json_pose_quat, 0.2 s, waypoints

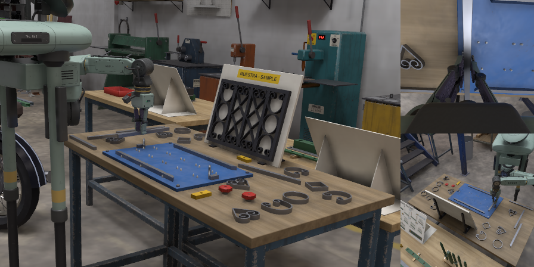R 566 -50 928, 1 1 -100, -21 -98 -1, 14. Base. Camera -837 -1444 1359, 77 60 -22, 62 -78 4
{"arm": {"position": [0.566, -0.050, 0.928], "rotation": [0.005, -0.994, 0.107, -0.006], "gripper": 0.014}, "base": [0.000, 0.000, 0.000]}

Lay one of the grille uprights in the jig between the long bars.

{"arm": {"position": [0.548, -0.109, 0.928], "rotation": [-0.002, -0.996, 0.093, 0.001], "gripper": 0.000}}
